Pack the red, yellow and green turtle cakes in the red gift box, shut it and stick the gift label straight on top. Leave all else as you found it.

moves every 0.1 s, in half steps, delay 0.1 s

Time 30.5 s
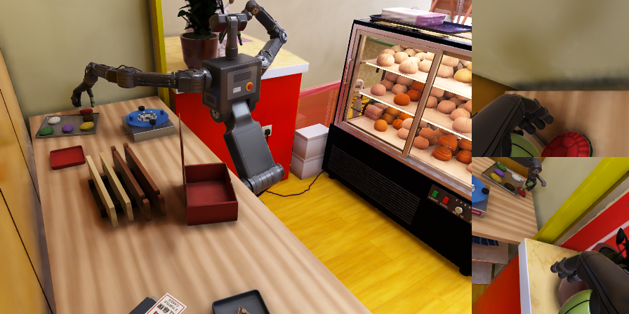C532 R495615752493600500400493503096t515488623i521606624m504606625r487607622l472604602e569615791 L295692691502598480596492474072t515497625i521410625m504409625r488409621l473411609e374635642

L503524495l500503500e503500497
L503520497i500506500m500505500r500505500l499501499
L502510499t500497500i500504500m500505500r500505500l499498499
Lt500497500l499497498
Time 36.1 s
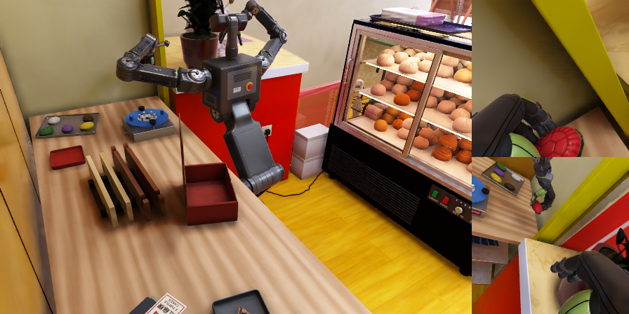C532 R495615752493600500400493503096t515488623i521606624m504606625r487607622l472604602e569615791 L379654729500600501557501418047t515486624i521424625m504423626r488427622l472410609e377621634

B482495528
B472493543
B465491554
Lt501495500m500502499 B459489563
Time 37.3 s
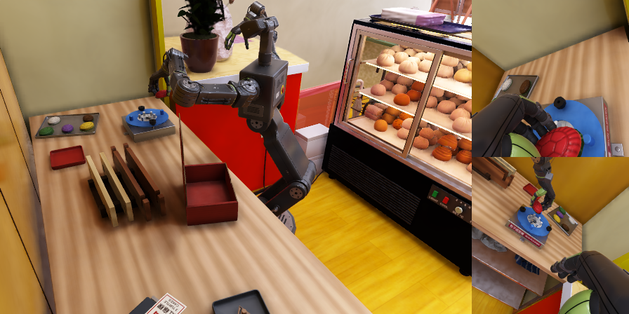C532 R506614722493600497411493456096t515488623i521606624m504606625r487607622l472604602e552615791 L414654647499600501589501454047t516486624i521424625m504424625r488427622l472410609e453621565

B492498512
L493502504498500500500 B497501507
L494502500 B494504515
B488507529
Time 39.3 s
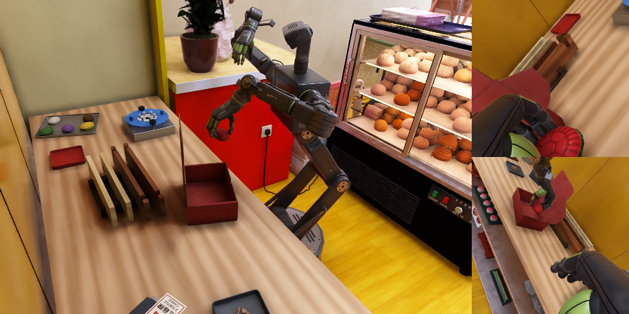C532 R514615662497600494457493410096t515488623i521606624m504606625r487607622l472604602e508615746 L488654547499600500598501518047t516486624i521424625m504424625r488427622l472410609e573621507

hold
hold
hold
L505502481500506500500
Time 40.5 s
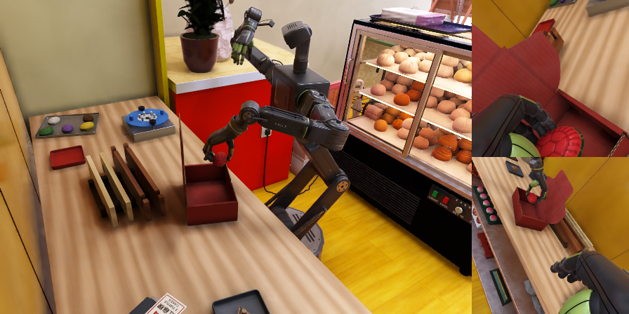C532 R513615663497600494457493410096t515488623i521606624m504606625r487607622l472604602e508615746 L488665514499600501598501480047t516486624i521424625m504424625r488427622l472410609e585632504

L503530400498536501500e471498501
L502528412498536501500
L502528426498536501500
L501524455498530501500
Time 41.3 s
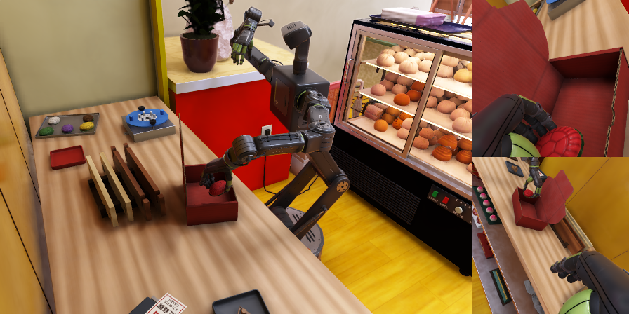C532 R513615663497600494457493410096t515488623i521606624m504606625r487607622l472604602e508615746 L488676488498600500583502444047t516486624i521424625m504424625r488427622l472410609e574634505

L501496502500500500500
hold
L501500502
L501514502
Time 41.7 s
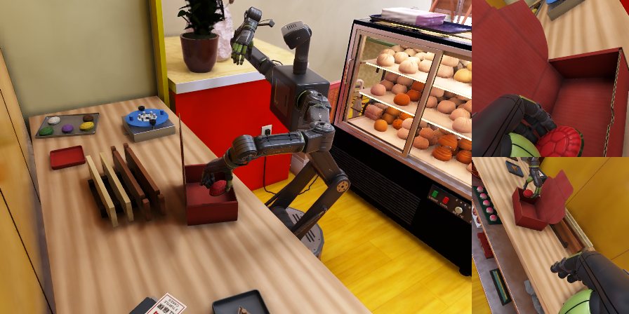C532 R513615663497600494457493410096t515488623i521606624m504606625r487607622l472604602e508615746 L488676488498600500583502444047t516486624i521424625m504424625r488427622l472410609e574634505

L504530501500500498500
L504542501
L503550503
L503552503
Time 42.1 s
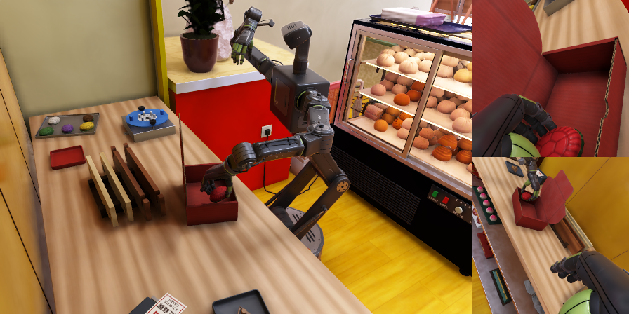C532 R513615663497600494457493410096t515488623i521606624m504606625r487607622l472604602e508615746 L489684488499600500583501444047t516486624i521424625m504424625r488427622l472410609e574637504

L501550502
L500546502
L501542502
L501532502
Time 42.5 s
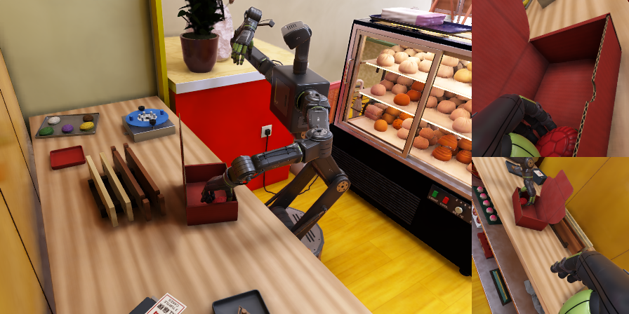C532 R513615663497600494457493410096t515488623i521606624m504606625r487607622l472604602e508615746 L489695488499600500583501444047t516486624i521424625m504424625r488427622l472410609e574641504

L501520502t500496500m500501500
L501508502t500499500i500501500e498494500
Lt500501500i500499500m500499500r500499500l500499500e498496501
Lt500503500i500496500m500496500r500496500l500497499
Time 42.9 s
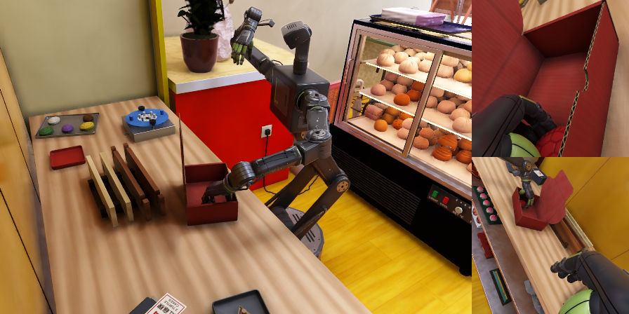C532 R513615663497600494457493410096t515488623i521606624m504606625r487607622l472604602e508615746 L489699488499600500583501444048t516487625i521424625m504424625r488427622l472410609e573642504

Lt500505500i500494500m500494500r500494500l500495498
Lt500507500i500491500m500491500r500487500l500495498
Lt500504500l500499499
Lm500496500l500502501
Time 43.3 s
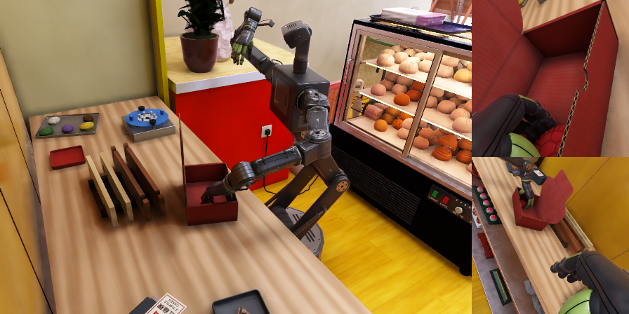C532 R513615663497600494457493410096t515488623i521606624m504606625r487607622l472604602e508615746 L489700488499600500583501444062t515493625i521416625m504416625r488418622l473406608e573642504

Ll500504501
hold
hold
hold
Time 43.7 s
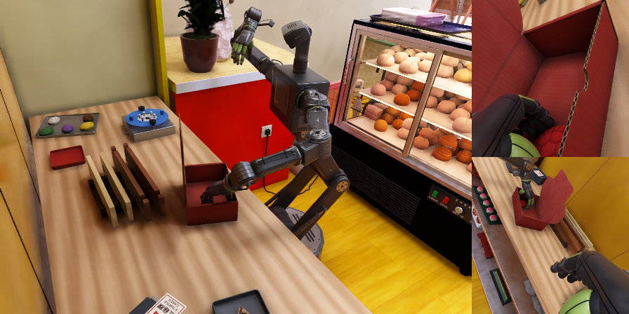C532 R513615663497600494457493410096t515488623i521606624m504606625r487607622l472604602e508614746 L489699488499600500583501444065t515493625i521414625m504414625r488413622l473411609e573642504

hold
hold
L500496502
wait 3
L501478502
L503458503i500499500m500499500r500499500
L503430505500494500500
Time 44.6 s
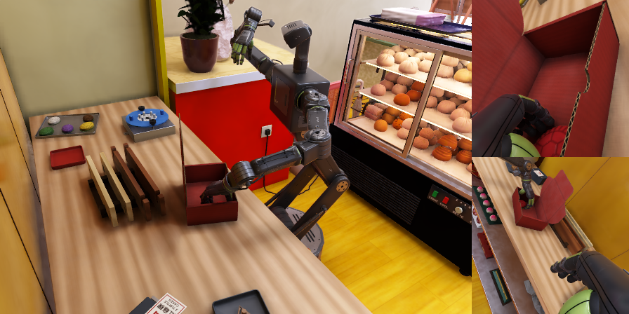C532 R513615663497600494457493410096t515488623i521606624m504606625r487607622l472604602e508614746 L488698488499600500583501444065t515493625i521414625m504414625r488413622l473411609e573641504

L502412509500488500500
L503404521498478500500
L506406534498470500500e540470498
L508416551500466500500e542474498
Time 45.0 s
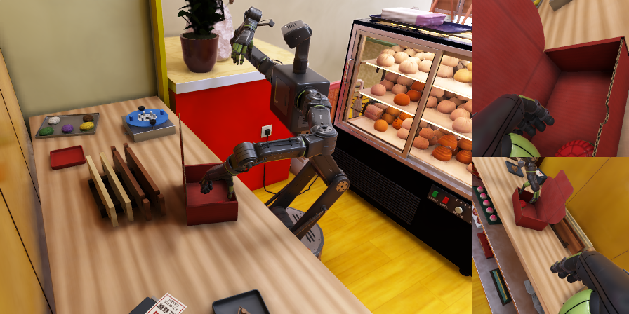C532 R513615663497600494457493410096t515488623i521606624m504606625r487607622l472604602e508614746 L489681490499600500588501452066t515493625i521413625m504413625r488413622l473411609e578637504

L508430566502464500500
L508440574502462500500
L507442578500462500500
L506444580500464500500
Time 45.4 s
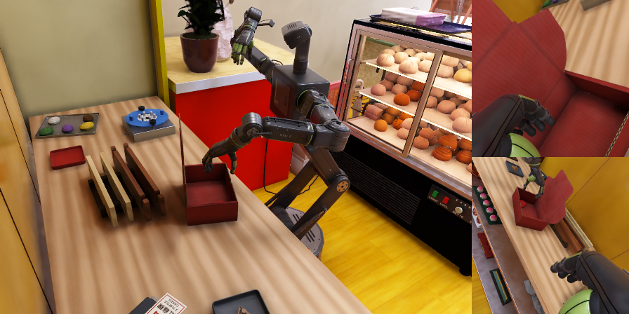C532 R513615663497600494457493410096t515488623i521606624m504606625r487607622l472604602e508615746 L490665503499600500597501477066t515493625i521413625m504413625r488413622l473411609e586633504

L508446581502464500500
L508446581502464500500
L508444582502462499500
L508444582502462499500e467458508
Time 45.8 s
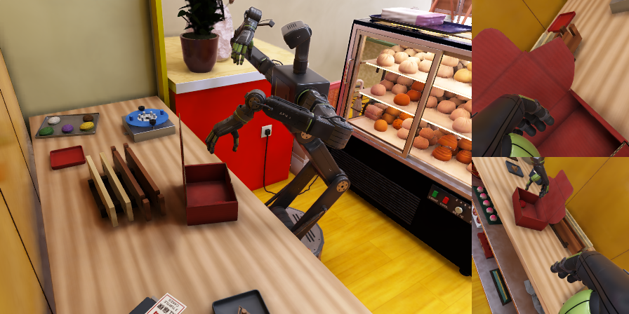C532 R513615663497600494457493410096t515488623i521606624m504606625r487607622l472604602e508615746 L492654520498600499600502503066t515493625i521413625m504413625r488413622l473411609e587630504

L508446581500462500500e462452511
L509448579500464500500e455450515
L507450576502466499500e449446520
L506458559502472499500e457450522
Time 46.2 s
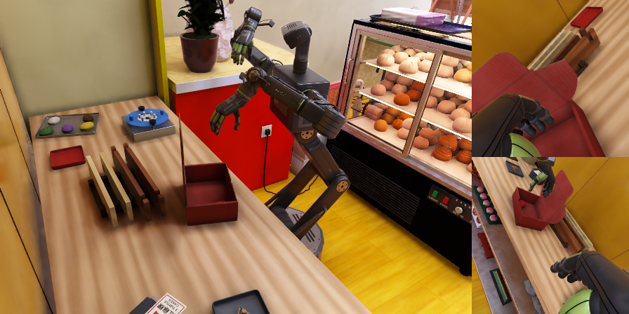C532 R513615663497600494457493410096t515488623i521606624m504606625r487607622l472604602e508615746 L493642538499600499595501531066t515493625i521413625m504413625r488413622l473411609e578620506

L504472542500482500500
L505486522500490500500
hold
hold
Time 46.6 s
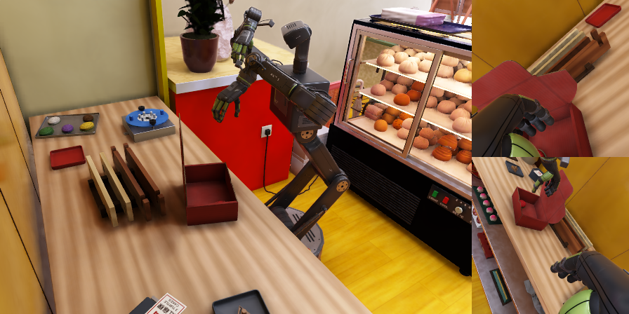C532 R513615663497600494457493410096t515488623i521606624m504606625r487607622l472604602e508615746 L494636547499600500589501545066t515493625i521413625m504413625r488413622l473411609e572612510

hold
hold
hold
hold
hold
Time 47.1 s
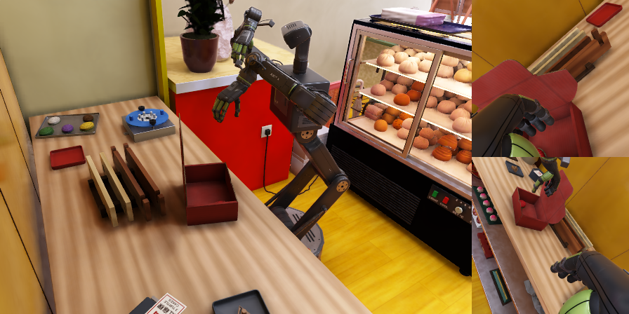C532 R513615663497600494457493410096t515488623i521606624m504606625r487607622l472604602e508615746 L494636547499600500589501545066t515493625i521413625m504413625r488413622l473411609e572612510

hold
B501500498
B505499492
B510498484
B515497475
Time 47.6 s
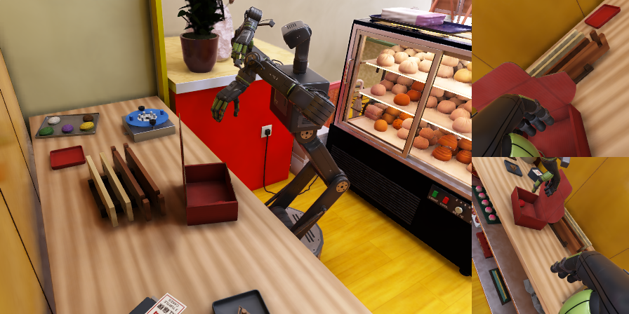C532 R513614664497600494455493411096t515488623i521606624m504606625r487607622l472604602e509615746 L492636548499600500590501544066t515493625i521413625m504413625r488413622l473411609e570612510

B520496467
B525495459
B529495452
B533494446
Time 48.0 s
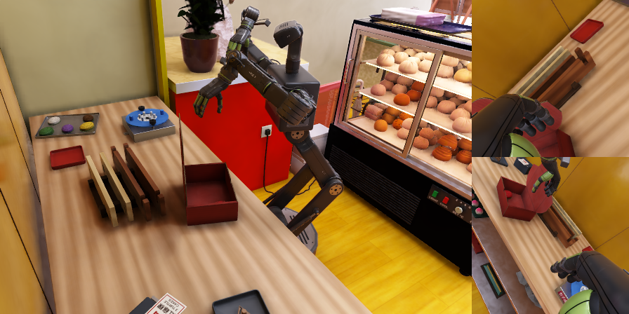C532 R507615670496600494446493416096t515488623i521606624m504606625r487607622l472604602e511615752 L473636558499600500594501534066t515493625i521413625m504413625r488413622l473411609e549612511

B536492439
B539491434
B542491429
B545490425
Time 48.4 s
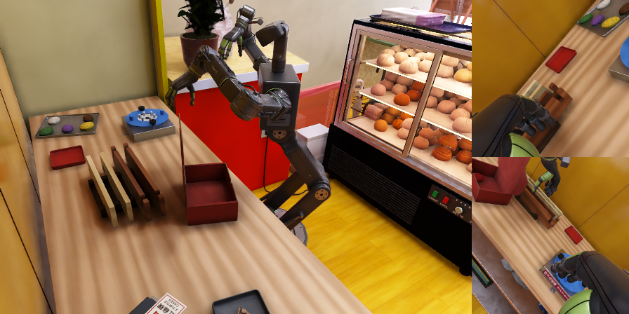C532 R497615683495600495431493428096t515488623i521606624m504606625r487607622l472604602e517615762 L443636579499600500599501516066t515493625i521413625m504413625r488413622l473411609e511612518

B547489421
B548489420
B548489419
B549488418
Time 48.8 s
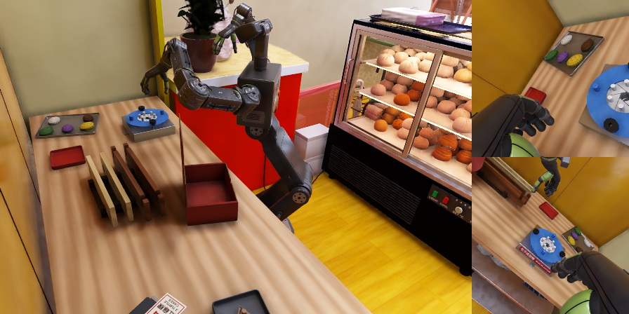C532 R489615701494600496416493446096t515488623i521606624m504606625r487607622l472604602e527615774 L411636613499600501600501492066t515493625i521413625m504413625r488413622l473411609e464612538

B549488418
B548489420
B546490422
B544490425
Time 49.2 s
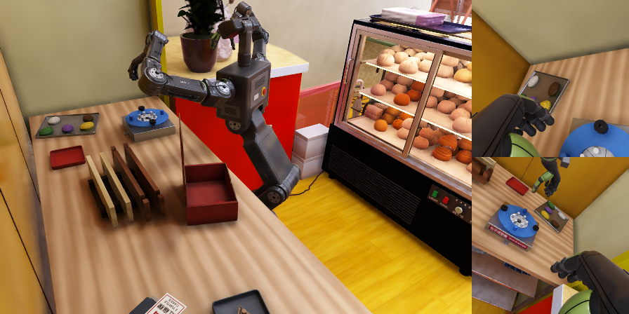C532 R485615723493600498405493469096t515488623i521606624m504606625r487607622l472604602e540615783 L389636656500600501595500467066t515493625i521413625m504413625r488413622l473411609e421612570

B542490429
B539491434
B536492439
B533493446
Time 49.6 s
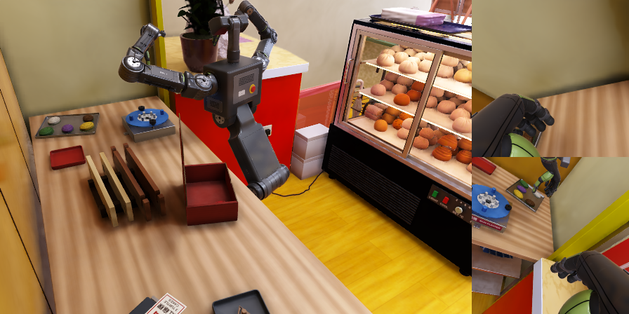C532 R487615740493600499401493489096t515488623i521606624m504606625r487607622l472604602e554615788 L379636696500600501586501448066t515493625i521413625m504413625r488413622l473411609e391612606

B529494452
B524496459
B519497467
B515497476
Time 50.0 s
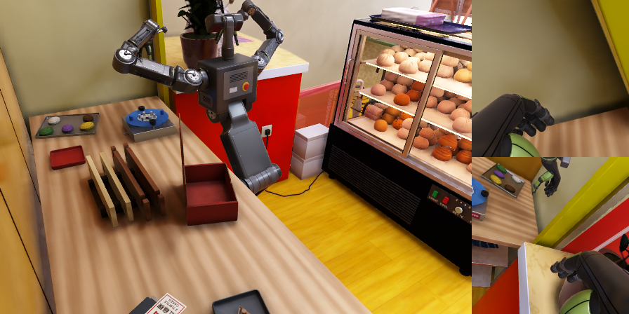C532 R490615752493600500400493503096t515488623i521606624m504606625r487607622l472604602e563615790 L377636723500600500577501437066t515493625i521413625m504413625r488413622l473411609e375612634

B510498484
B505499492
hold
hold
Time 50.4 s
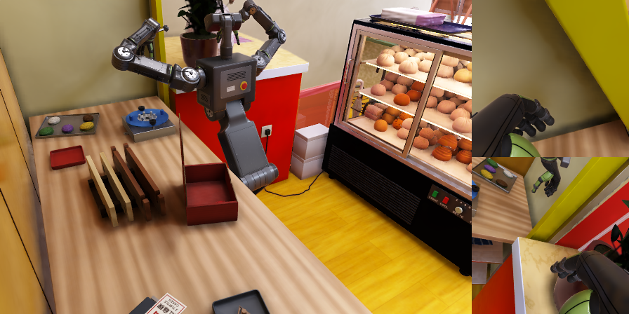C532 R492615755493600500401493507096t515488623i521606624m504606625r487607622l472604602e567615790 L377636731500600501575501434066t515493625i521413625m504413625r488413622l473411609e371612644

hold
hold
hold
hold
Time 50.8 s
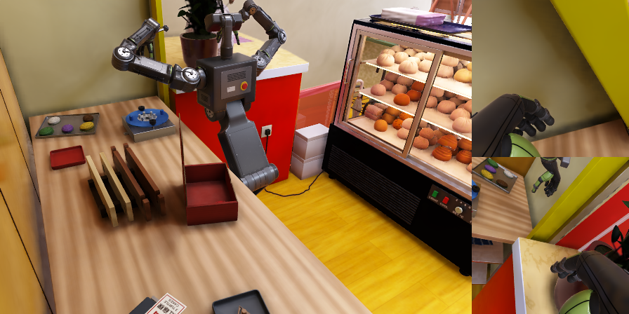C532 R492615755493600501401493507096t515488623i521606624m504606625r487607622l472604602e567615790 L377636730500600501575501434066t515493625i521413625m504413625r488413622l473411609e371612644

hold
hold
L489504485500498500500
L472510470500496500500
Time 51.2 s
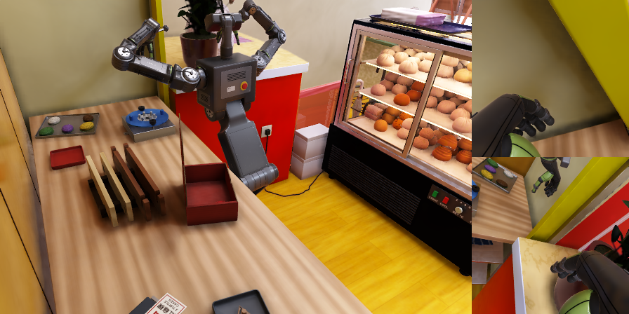C532 R492615755493600500401493507096t515488623i521606624m504606625r487607622l472604602e567615790 L377636730500600501575501434066t515493625i521413625m504413625r488413622l473411609e371612645

L452518453502492500500
L439524439501490502500
L431528429501488502500
L428528426501488502500
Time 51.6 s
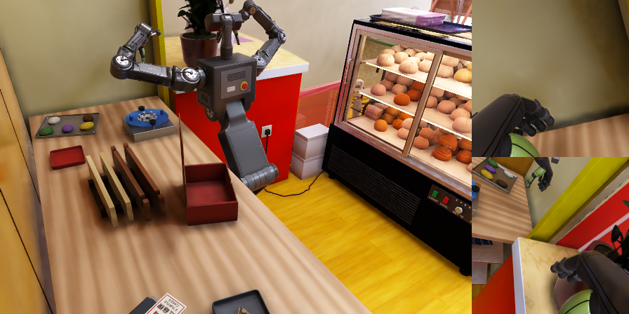C532 R491615755493600500401493507096t515488623i521606624m504606625r487607622l472604602e567615790 L365641720499600501579502439066t515493625i521413625m504413625r488413622l473411609e371619635

L428528428501488502500
L427528430500486502500
L427528430500486502500
L427530430501488502500
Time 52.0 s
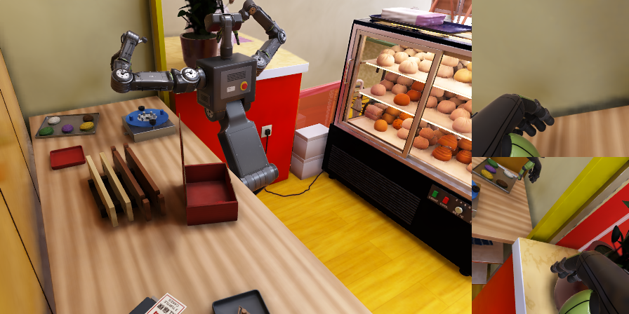C532 R491615755493600501401493507096t515488623i521606624m504606625r487607622l472604602e567615790 L349648704498600502585503447066t515493625i521413625m504413625r488413622l473411609e374630621

L428530428501488502500
L430528428501488502500
L429528430501488502500
L427528430500486502500
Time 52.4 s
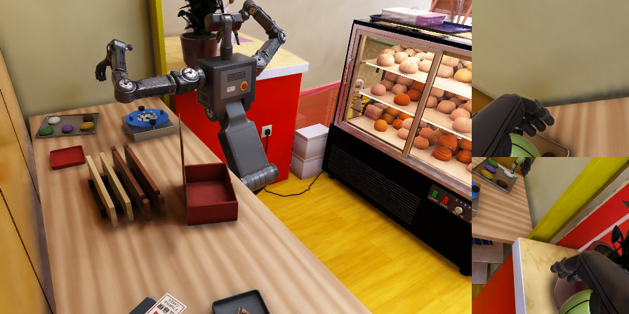C532 R491615755493600501401493507096t515488623i521606624m504606625r487607622l472604602e567615790 L333655688496600503589505455066t515493625i521413625m504413625r488413622l473411609e379639611

Re500500500 L427528430499486504500e518524480
L429528430501488504500
L429528430501488502500
L429530430500488502500
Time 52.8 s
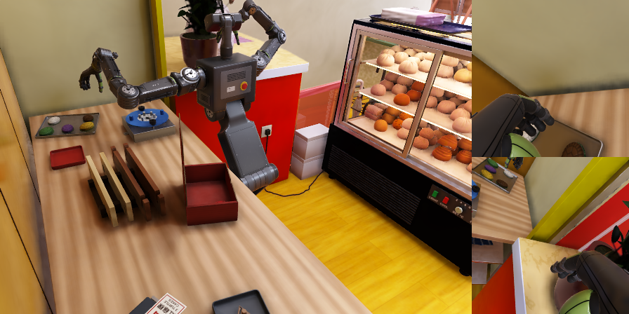C532 R491615755493600501401493507096t515488623i521606624m504606625r487607622l472604602e567615790 L316661673494600503593506463066t515493625i521413625m504413625r488413622l473411609e383644606

L427528430499488504500
L427528430501486504500
L429528430501486502500
L429528432500488502500
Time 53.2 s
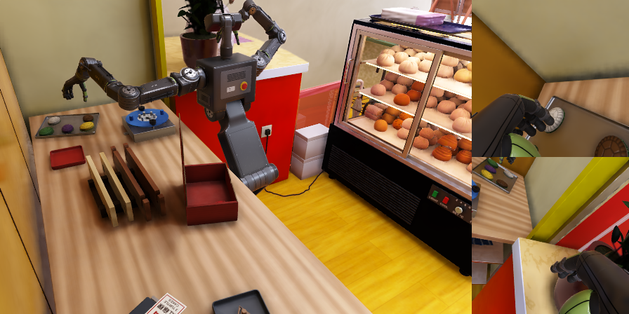C532 R491615755493600501401493507096t515488623i521606624m504606625r487607622l472604602e567615790 L300668657493600503596508473066t515493625i521413625m504413625r488413622l473411609e385644605

L429530432499488504500
L429528432501486504500
L429530432501486504500
L428532434499484504500
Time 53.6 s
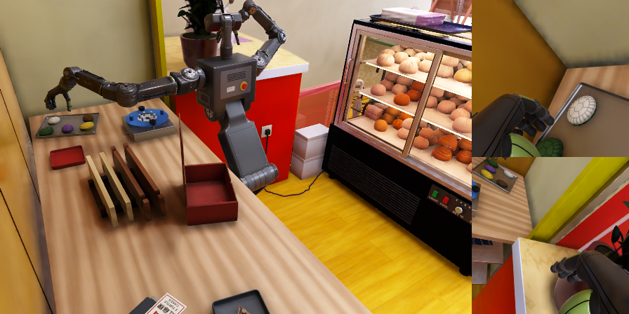C532 R491615755493600501401493507096t515488623i521606624m504606625r487607622l472604602e567615790 L285674643492600503598509481066t515493625i521413625m504413625r488413622l473411609e382642608

L433536440499482504500
L440538445501480504500
L460536463501482504500
L481532485499488504500
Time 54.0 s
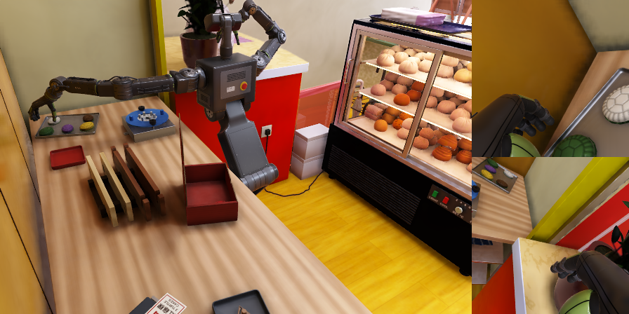C532 R491615755493600501401493507096t515488623i521606624m504606625r487607622l472604602e567615790 L269684628489599501599511496066t515493625i521413625m504413625r488413622l473411609e375638618

L495520497
hold
hold
L503496503
L503498503
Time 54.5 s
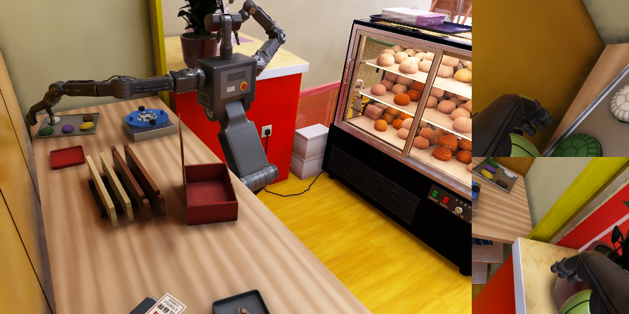C532 R491615755493600501401493507096t515488623i521606624m504606625r487607622l472604602e567615790 L268688627488599501599512499066t515493625i521413625m504413625r488413622l473411609e373639621

L502510507500502500500
L501522513502504500500
L501526511
L501524504
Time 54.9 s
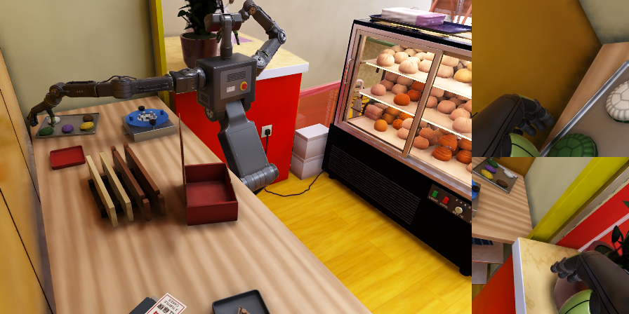C532 R491615755493600501401493507096t515488623i521606624m504606625r487607622l472604602e567615790 L268691628488599501599512497066t515493625i521413625m504413625r488413622l473411609e373640622

L501522502
L504520501
L510514502
L516506502
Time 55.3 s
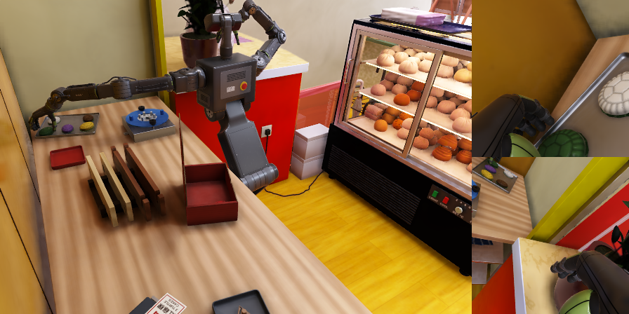C532 R491615755493600501401493507096t515488623i521606624m504606625r487607622l472604602e567615790 L267697629488599502599512497066t515493625i521413625m504413625r488413622l473411609e372641623

L520500503
L520498503500500498500
L514500502498500491500
L506502501499500487500t500496500i500505500m500505500r500504500l500504501
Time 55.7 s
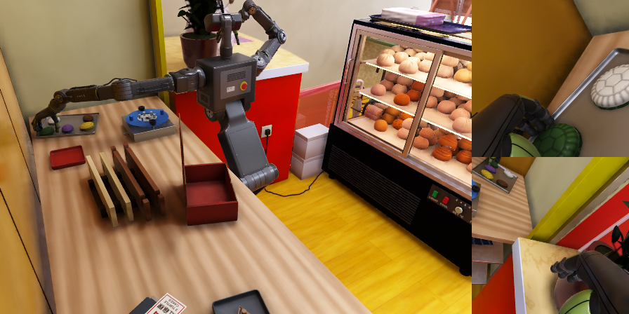C532 R491615755493600501401493507096t515488623i521606624m504606625r487607622l472604602e567615790 L270698629488599502599512497066t515493625i521413625m504412625r488413622l473411609e375641618

L501506502500500485500i500503500m500501500r500506500l500506501
L503508503499500487500t500495500i500503500m500501500r500505500
L504508501498500491500l500502500
Lt500495500i500503500m500503500r500499500l500499500
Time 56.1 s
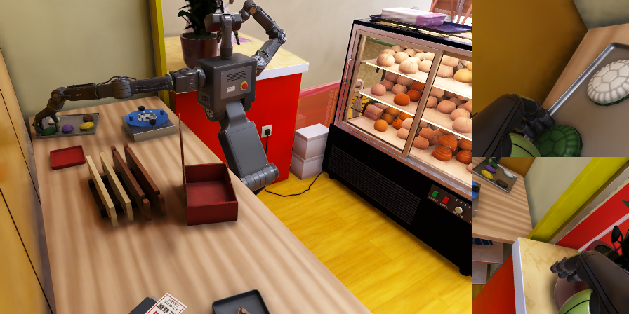C532 R492615755493600501401493507096t515488623i521606624m504606625r487607622l472604602e567615790 L271699630498600501600502497060t516490625i521416625m504414625r488418622l473416610e372641624

Li500503500r500499500
Lm500503500
L502498500t499495500i500503500m500503500r500506500l500506500
hold
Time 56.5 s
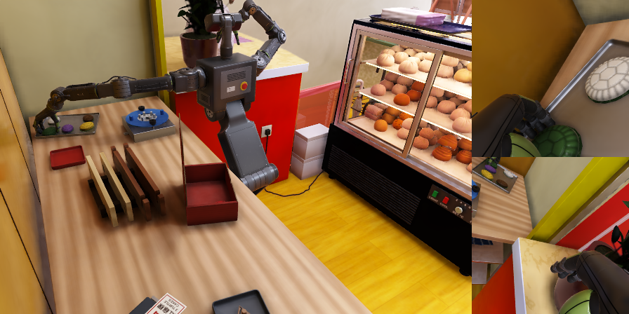C532 R491615755493600501401493507096t515488623i521606624m504606625r487607622l472604602e567615790 L272699630499600501600501497056t516488625i521418625m504416625r488417622l473415610e371641626

Li500503500m500503500
Lt500494499r500501500
Ll500501500
Li500503500m500502500
Lt500494500
L502492499
